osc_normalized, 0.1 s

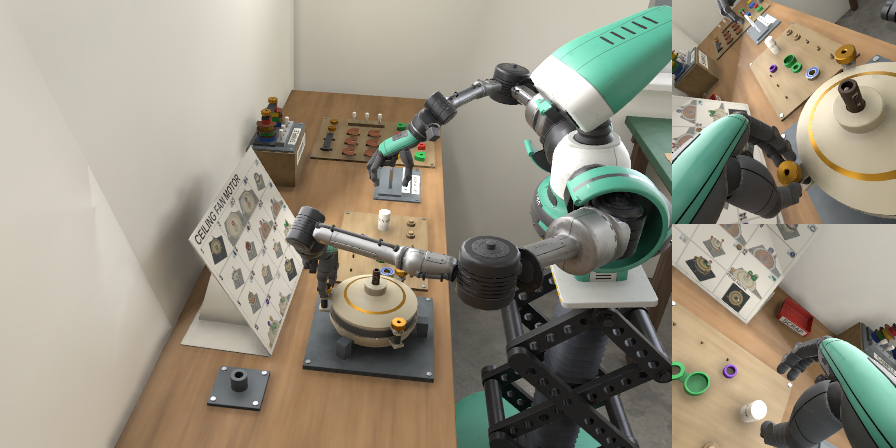R 448 -216 150, 0 1 -100, 100 1 0, 56, tips 15 11 124, 24 82 125, 7 82 126, -10 40 66, -21 39 60. L 567 183 102, -1 2 -100, 11 99 2, 23, tips 15 -27 125, 24 -63 126, 7 -66 126, -10 -40 66, -22 -39 60. Base. Camera 456 1283 926, 7 -85 -52, -99 -10 3

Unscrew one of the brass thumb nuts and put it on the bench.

[0.000, 0.000, 0.000, 0.000, 0.000, 0.000, -0.17, 0.000, 0.000, 0.000, 0.000, 0.000, 0.000, 0.000, 0.000, 0.000, 0.000, 0.000, 0.000, 0.000, 0.000, 0.000, -0.004, 0.001, 0.001, -0.002, 0.009, 0.323, 0.90, 0.001, -0.041, -0.014, -0.006, 0.019, -0.005, 0.000, 0.024, -0.006, 0.000, 0.000, -0.012, 0.006, 0.000, -0.013, 0.000, 0.000, 0.000]
